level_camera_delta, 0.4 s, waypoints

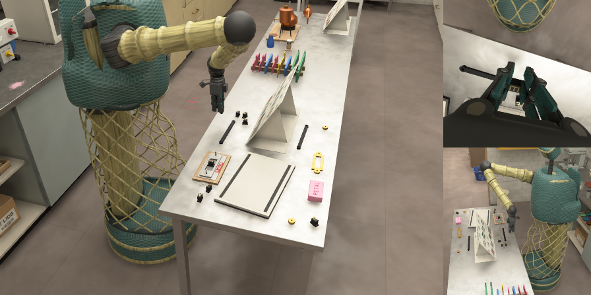R -26 1046 1738, 2 100 0, 29 0 96, 21. Base. Camera 1149, 0 60 80, 100 1 0

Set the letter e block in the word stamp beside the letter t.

R529463394499445500491 B500500500
